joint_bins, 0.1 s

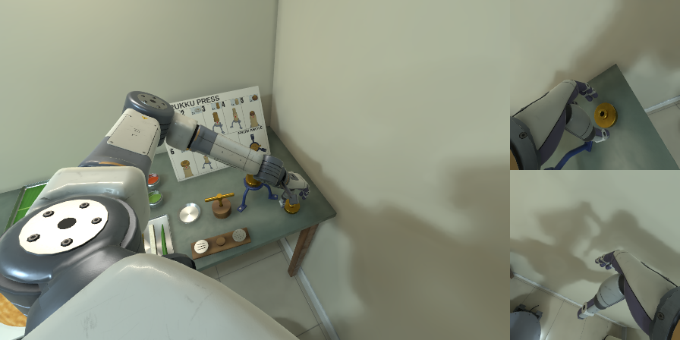R joints 10 138 49 138 -54 85 -84, 290 -200 516, 0 0 -100, 87 -50 0, 96, tips 15 -12 123, 21 106 124, 4 106 125, -13 107 122, -28 104 102. L joints 75 54 -111 102 36 -33 58, 540 220 51, 0 0 -100, -92 39 0, 72, tips 15 -3 125, 24 -90 125, 6 -90 125, -10 -41 66, -22 -40 59. Torso joints 774. Base. Head 39 47. Camera 112 50 685, 53 42 -74, 62 -78 0

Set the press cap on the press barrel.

128 128 128 128 128 128 128 255 128 128 128 128 128 128 128 128 128 128 128 128 128 128 128 124 126 129 124 124 130 130 190 128 128 128 128 128 128 128 128 128 128 128 128 128 128 128 128 128 128 128 128 128
